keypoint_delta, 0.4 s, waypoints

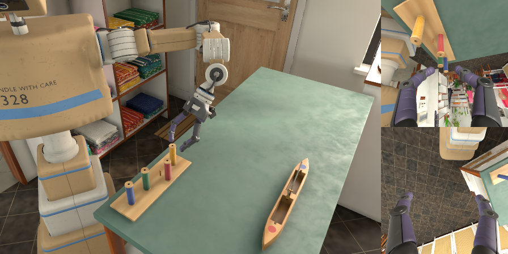R -502 419 445, 0 100 0, 92 0 39, 126, tips 0 -74 146, 0 74 147. L -34 582 701, -49 78 -39, 62 -1 -79, 40, tips 0 28 146, 0 -28 146. Base. Camera 740, 1 60 80, 100 -1 0

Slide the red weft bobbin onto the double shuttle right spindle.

R500500499500501501500500501 L486545499496498497492497505t500500500i500500500 B500500500
